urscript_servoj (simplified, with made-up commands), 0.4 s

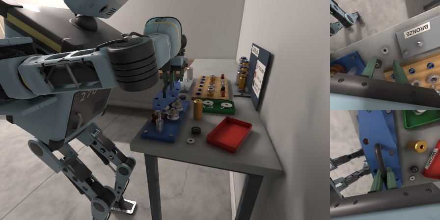R joints 125 -3 -79 94 95 -99 8, 391 99 154, 0 1 -100, 100 -1 0, 12. L joints 113 84 -76 130 -86 96 11, 368 379 99, 0 0 -100, 58 81 0, 42. Torso joints 365. Base. Camera 569 -535 374, -27 85 -45, 96 28 -4
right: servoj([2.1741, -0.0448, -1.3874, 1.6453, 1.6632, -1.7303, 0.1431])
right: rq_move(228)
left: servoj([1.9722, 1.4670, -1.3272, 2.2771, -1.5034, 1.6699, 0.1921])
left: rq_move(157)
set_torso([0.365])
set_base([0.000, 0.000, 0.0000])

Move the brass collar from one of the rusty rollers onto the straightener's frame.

right: servoj([2.2259, 0.0650, -1.3755, 1.7480, 1.7350, -1.7296, 0.1482])
right: rq_move(255)
left: servoj([1.9735, 1.4625, -1.3260, 2.2818, -1.5012, 1.6723, 0.1839])
left: rq_move(167)
set_base([0.000, 0.000, -0.0001])
